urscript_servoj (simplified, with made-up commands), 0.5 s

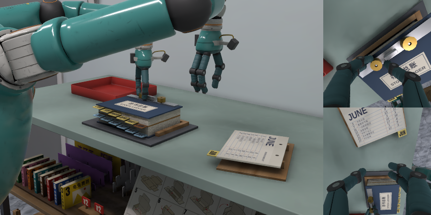R joints 121 87 -88 93 -73 93 29, 511 -366 168, -1 0 -100, -100 -2 1, 50, tips 0 -34 146, 12 33 147, -12 33 147. L joints 124 19 -87 57 -75 86 -65, 548 -89 90, 1 1 -100, -63 -78 -1, 31, tips 0 24 147, 12 -16 145, -12 -32 149. Torso joints 414. Base. Camera -365 -964 406, 72 63 -28, 66 -75 1
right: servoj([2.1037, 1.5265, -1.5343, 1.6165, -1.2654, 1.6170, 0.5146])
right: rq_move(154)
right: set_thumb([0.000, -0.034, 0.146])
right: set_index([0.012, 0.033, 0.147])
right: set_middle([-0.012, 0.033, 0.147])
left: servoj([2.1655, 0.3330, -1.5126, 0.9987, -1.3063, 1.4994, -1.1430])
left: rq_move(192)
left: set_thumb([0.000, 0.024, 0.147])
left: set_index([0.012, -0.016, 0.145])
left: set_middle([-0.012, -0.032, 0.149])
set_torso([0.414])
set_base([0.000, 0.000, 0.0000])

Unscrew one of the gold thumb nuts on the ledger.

right: servoj([2.1040, 1.5249, -1.5344, 1.6138, -1.2653, 1.6176, 0.5137])
left: servoj([2.1618, 0.3373, -1.4642, 0.9862, -1.3256, 1.5450, -1.6539])
left: rq_move(182)
left: set_thumb([0.000, 0.027, 0.145])
left: set_index([0.012, -0.026, 0.146])
left: set_middle([-0.012, -0.026, 0.146])
set_base([0.000, 0.000, -0.0001])
